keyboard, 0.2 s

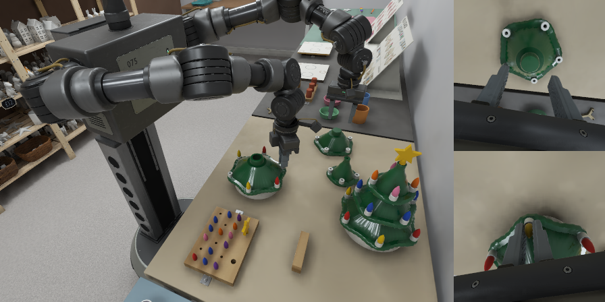R 137 560 618, 0 100 0, 14 0 -99, 11. L 359 512 778, 0 100 0, -87 0 50, 56. Base. Camera 1460, -5 63 77, 100 8 0

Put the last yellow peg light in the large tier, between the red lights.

R> a1 z15
